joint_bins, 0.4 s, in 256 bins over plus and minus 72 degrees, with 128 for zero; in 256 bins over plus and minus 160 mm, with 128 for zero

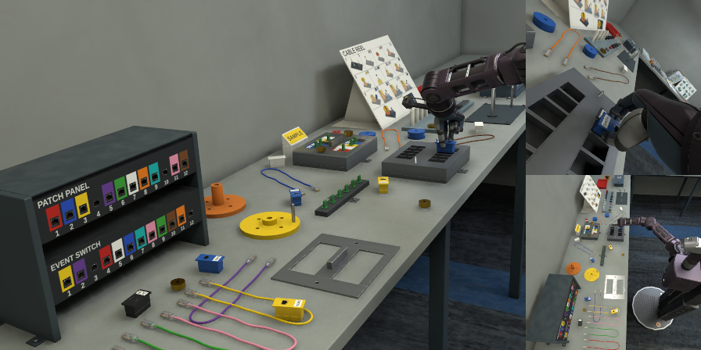R joints 97 49 -122 52 68 -70 94, 569 -519 67, 0 -6 -100, 16 -99 6, 16, tips 12 25 104, 19 53 105, 6 53 105, -9 36 47, -18 35 43. Torso joints 639. Base. Camera -167 910 529, 67 -67 -32, -72 -69 -8

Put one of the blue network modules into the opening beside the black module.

126 127 129 126 128 130 128 2 128 128 128 128 128 128 128 128 128 128 128 128 128 128 128 128 128 128 128
